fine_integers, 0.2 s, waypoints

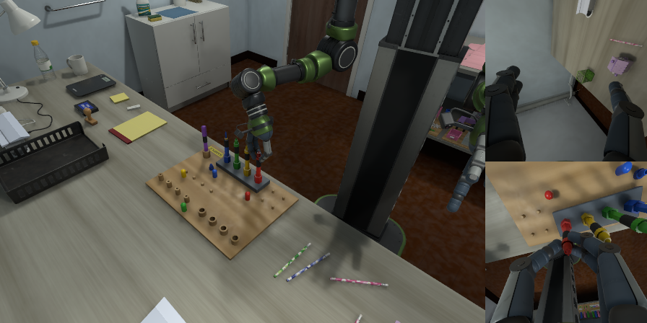R 405 -282 145, -1 0 -100, -31 -95 1, 8, tips 0 -14 146, 12 11 147, -12 12 147. L 545 222 406, 86 0 -51, -51 0 -86, 126, tips 0 75 145, 12 -74 147, -12 -74 147. Base. Camera 1047 142 775, -60 -46 -65, -60 80 -1
40513,-28169,14491,30975,-4853,-127,839,0,-1385,14626,1152,1096,14742,-1152,1231,14738,54545,22225,40579,-15941,15919,-9041,12610,0,7518,14543,1151,-7408,14654,-1151,-7408,14654,0,0,0

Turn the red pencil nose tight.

40515,-28156,14433,27701,-14692,-128,0,0,-562,14275,1151,629,14471,-1151,634,14472,54533,22230,40579,-15940,15921,-9037,12610,0,7519,14542,1151,-7410,14652,-1151,-7410,14652,21,-1,0
